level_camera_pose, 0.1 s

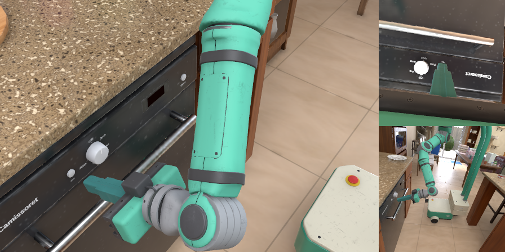R -170 624 466, -73 42 54, -59 0 -81, 0. Camera 1400, 0 71 70, 100 0 0
R458656366427542554441500419000

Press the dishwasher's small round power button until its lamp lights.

R455657368427542554441500419000
